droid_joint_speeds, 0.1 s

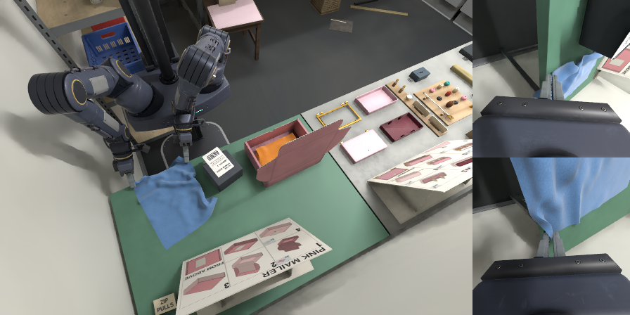R joints -1 48 -30 144 0 -49 -105, 347 -311 839, 52 -21 -83, 85 2 52, 8. L joints -35 73 12 131 33 -65 85, 339 -74 838, 64 -31 -71, 74 0 67, 2. Torso joints 563. Base. Camera 855 -50 1754, -42 17 -89, 42 91 -3

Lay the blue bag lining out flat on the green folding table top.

[0.00, 0.00, 0.00, 0.00, 0.00, 0.00, 0.00, 0.97, -0.01, 0.00, 0.01, 0.00, 0.01, 0.00, 0.00, 0.95, 0.000, 0.000, 0.000, 0.00]
